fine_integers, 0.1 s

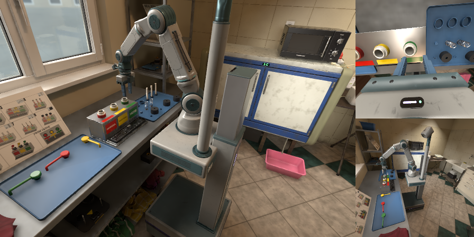R 503 7 998, 0 0 -100, 6 -100 0, 42. Base. Camera -289 776 1483, 41 -74 -52, -86 -51 5
50348,686,99758,-31363,-925,-37,4219,0,0,0

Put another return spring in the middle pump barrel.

50324,-4712,98550,-31397,-897,-42,4219,10,5,0
